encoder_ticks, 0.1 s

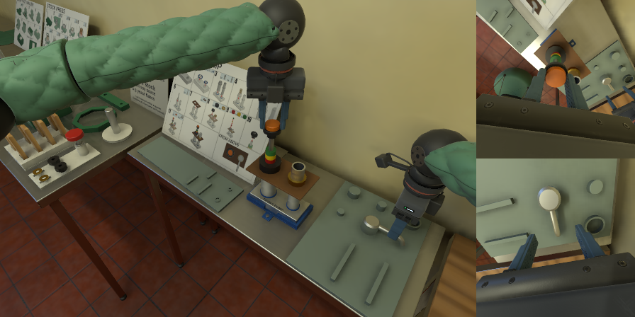R joints -52 112 35 93 103 -71 -44, 741 -647 79, 0 0 -100, 86 -50 0, 65. L joints 99 -12 -87 53 96 -96 69, 838 -347 260, 0 0 -100, 7 -100 0, 33. Torso joints 588. Base. Camera 310 -368 637, 72 14 -68, 16 -99 -3
1458,3323,2450,3104,3215,1241,1552,65,3177,1915,1053,2653,3144,961,2837,33,588,0,0,2048

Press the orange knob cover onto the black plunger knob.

1457,3323,2450,3103,3215,1242,1552,65,3179,1913,1056,2649,3144,957,2835,27,588,0,0,2048
